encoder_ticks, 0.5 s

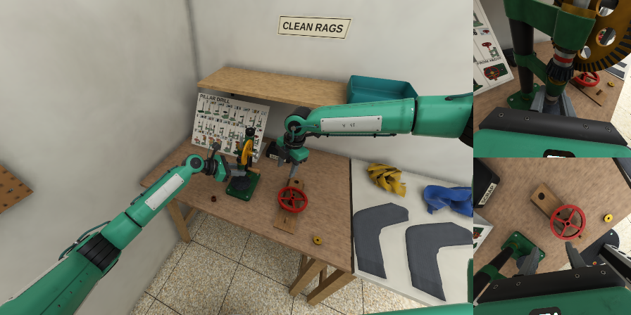R joints 106 41 -120 99 -81 69 117, 605 -237 193, 0 0 -100, -90 -43 0, 54. L joints 43 17 -49 79 87 -49 -51, 668 -73 134, 18 -89 -41, -98 -20 0, 27. Torso joints 675. Head -5 42. Camera 139 -8 692, 74 -6 -67, -9 -100 0
3252,2517,684,3169,1131,2835,3380,54,2537,2236,1489,2952,3042,1495,1464,27,675,1993,2527

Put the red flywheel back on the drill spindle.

3198,2583,631,3233,1038,2758,3278,54,2538,2235,1488,2949,3042,1494,1465,0,674,1993,2527
